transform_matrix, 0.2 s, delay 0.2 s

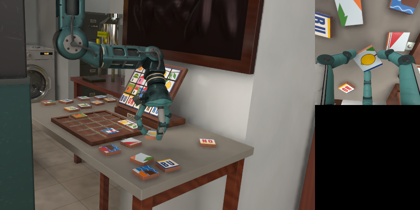R 313 -99 861, 2 -1 -100, 22 97 0, 55, tips 0 -37 152, 29 17 152, -33 19 152. Base. Camera -206 -912 1195, 52 82 -24, 85 -52 6
matrix: -0.975 0.223 0.019 0.313 0.223 0.975 -0.008 -0.099 -0.020 -0.003 -1.000 0.861; gripper: 0.055; thumb: 0.000 -0.037 0.152; index: 0.029 0.017 0.152; middle: -0.033 0.019 0.152
base: 0.000 0.000 0.000

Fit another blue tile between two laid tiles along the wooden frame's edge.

matrix: -0.747 0.652 0.135 0.306 0.657 0.754 -0.002 -0.062 -0.103 0.087 -0.991 0.865; gripper: 0.040; thumb: 0.000 -0.028 0.150; index: 0.021 0.011 0.149; middle: -0.022 0.011 0.148
